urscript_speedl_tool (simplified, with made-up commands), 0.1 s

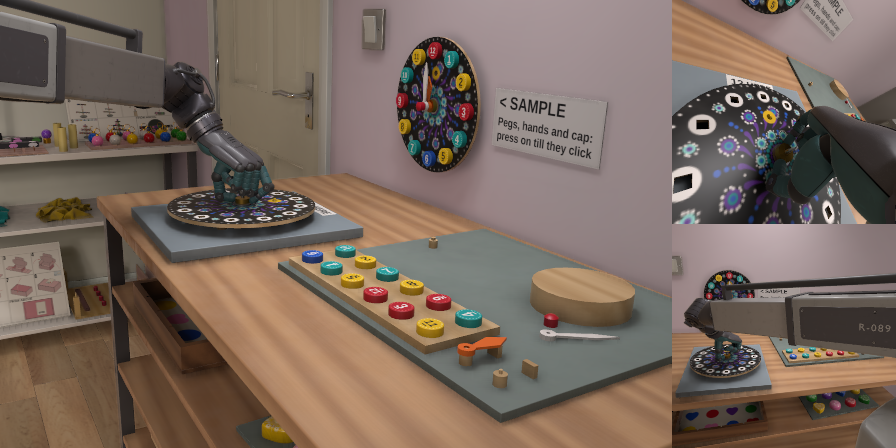R -159 308 1186, -1 100 -1, 95 0 -30, 7, tips 18 28 104, 19 67 105, 7 32 70, -7 28 65, -17 31 57. Base. Camera 350, 1 27 96, 100 -2 0

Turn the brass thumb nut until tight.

speedl(in_tool([0.000, 0.000, 0.000, 0.02, 0.00, -1.94]), a=5)
rq_move(221)
set_thumb([0.001, -0.010, 0.000])
set_index([0.000, 0.000, 0.000])
set_middle([0.000, 0.000, 0.000])
set_ring([0.000, 0.000, 0.000])
set_little([0.000, 0.000, 0.000])
set_base([0.000, 0.000, 0.00])
